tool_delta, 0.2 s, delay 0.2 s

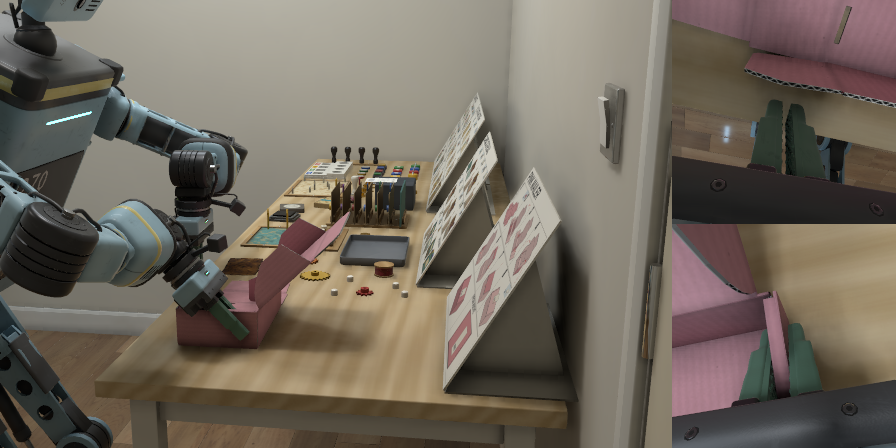R -155 500 1288, 68 73 -8, -12 0 -99, 9. L -271 485 1543, 0 100 0, -12 0 -99, 5. Base. Camera 533, 0 24 97, 100 0 0

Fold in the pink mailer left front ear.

R496500503501499499491 L537484526500500499502 B500500500
